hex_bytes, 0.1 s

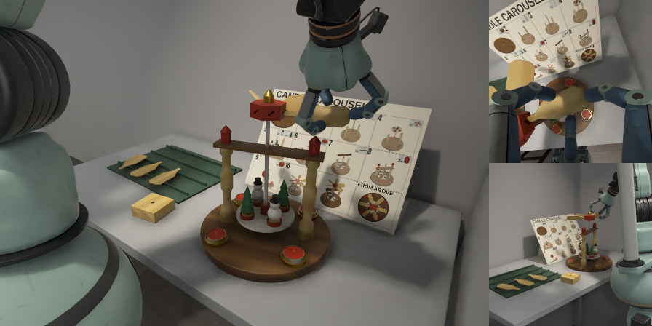R 147 130 488, 24 83 50, 17 47 -87, 47, tips 0 -32 133, 26 14 131, -27 17 133. Base. Camera 399, 0 40 92, 100 -1 0

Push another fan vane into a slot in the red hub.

81280D7FE800800800C7E800800800800800800800800800800800800
